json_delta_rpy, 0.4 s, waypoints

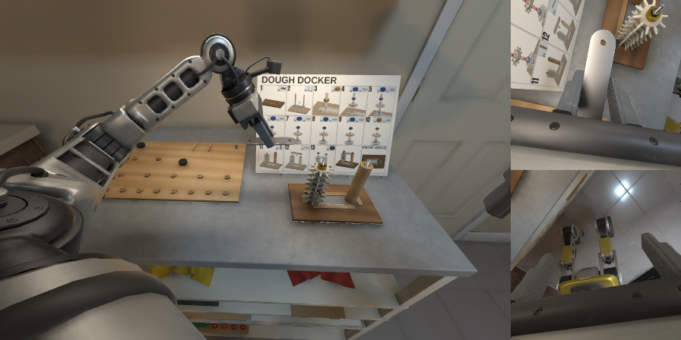R 319 -121 288, 0 0 -100, 0 -100 0, 110. L 469 261 168, 29 -41 -87, -82 -58 0, 31. Base. Head 35 40. Camera 110 49 413, 63 44 -64, 57 -82 0

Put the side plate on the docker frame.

{"right": {"position": {"x": 0.0, "y": -0.2, "z": -0.1}}, "left": {"position": {"x": 10.3, "y": -140.8, "z": 18.1}, "rotation": {"roll": 0.1, "pitch": 0.1, "yaw": -1.3}, "grip": 0.21}}
